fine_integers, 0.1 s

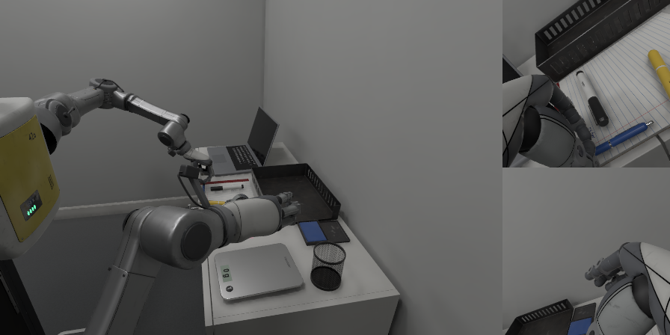R 609 -168 1067, 20 90 -40, 98 -20 3, 104, tips 9 -10 133, 25 112 135, 7 113 135, -11 113 131. L 504 424 798, 0 -5 -100, -100 0 0, 0, tips 19 -44 122, 19 -59 123, 7 -47 74, -11 -44 66. Camera 496 -673 1393, 17 88 -44, 98 -18 0
60910,-16844,106717,-16784,-13894,-11275,10370,876,-994,13308,2490,11222,13493,654,11267,13535,-1140,11306,13135,50397,42410,79805,21934,-21959,553,0,1865,-4417,12167,1927,-5943,12281,712,-4692,7424,-1079,-4416,6585

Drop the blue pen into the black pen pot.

60902,-16835,106717,-16775,-13895,-11286,10370,877,-993,13308,2491,11221,13493,655,11266,13535,-1140,11305,13136,50410,42394,79787,21925,-21961,556,0,1867,-4620,12250,1938,-5707,12431,631,-4721,7995,-1084,-4359,7153
